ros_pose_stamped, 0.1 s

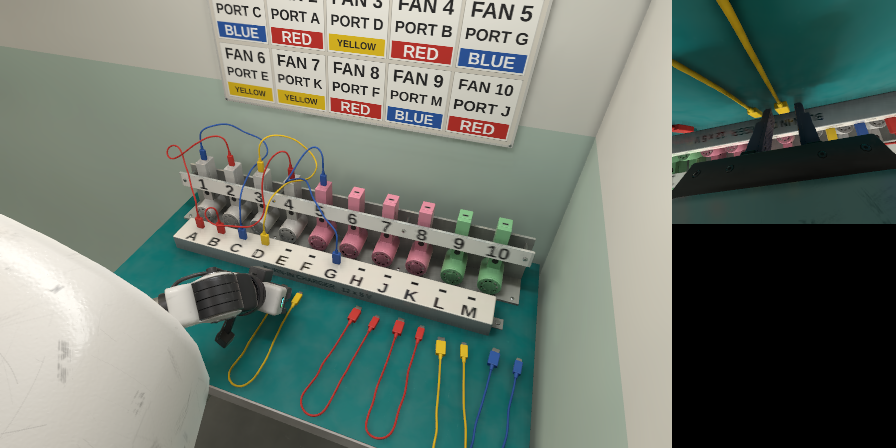R 676 87 18, 71 2 -70, -3 100 0, 30. Base. Camera 186 -261 691, 69 31 -65, 40 -92 -1
pose: {position: {x: 0.6756, y: 0.0867, z: 0.0185}, orientation: {x: -0.016, y: 0.922, z: 0.005, w: 0.388}}
gripper: {position: 0.0297}
base: {forward: 0.0000, left: 0.0000, turn_left: 0.000}

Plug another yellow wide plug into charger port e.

pose: {position: {x: 0.6755, y: 0.0869, z: 0.0187}, orientation: {x: -0.016, y: 0.922, z: 0.005, w: 0.388}}
gripper: {position: 0.0014}
